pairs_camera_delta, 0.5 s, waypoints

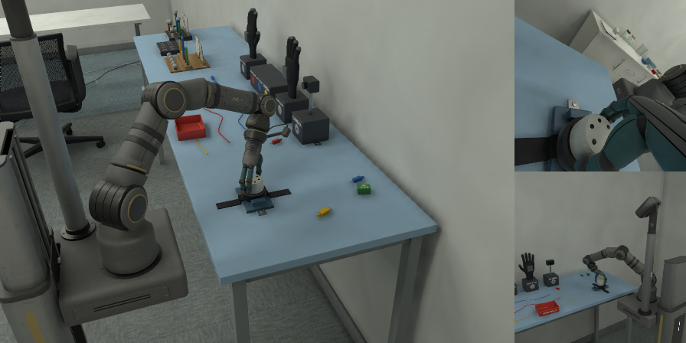R -11 31 1374, 4 86 51, -41 48 -77, 58, tips 13 4 104, 18 74 105, 4 75 105. Base. Camera 795, -4 -85 -52

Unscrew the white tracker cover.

position x=-1 y=+1 z=+0 rotation rx=-0.4 ry=-8.6 rz=-5.2 grip=-23 thumb thumb_x=+4 thumb_y=+48 thumb_z=-15 index index_x=-1 index_y=-34 index_z=-7 middle middle_x=+1 middle_y=-20 middle_z=-4 | base forward=+0 left=+0 turn_left=+0.0
